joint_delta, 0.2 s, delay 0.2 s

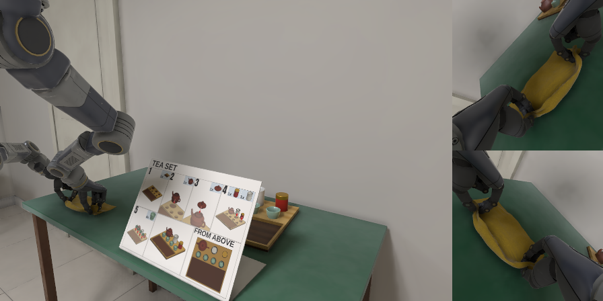R joints -6 47 -99 59 12 -59 95, 459 88 14, 0 0 -100, 100 8 0, 0, tips 16 39 123, 23 53 123, 6 55 123, -10 42 57, -22 42 52. L joints -21 21 62 68 18 -66 -77, 496 266 14, -1 0 -100, -87 50 1, 0, tips 16 -40 122, 23 -55 124, 6 -55 123, -10 -43 57, -22 -41 52. Torso joints 708. Base. Camera -260 -769 470, 89 39 -22, 41 -91 0

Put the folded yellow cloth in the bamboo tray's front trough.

R516509503534505475487500t500505498i500499500m500499500r500500499l500500499 L491498496534496474521499t500495498i500501500m500501500r500499498l500500499 B500500500
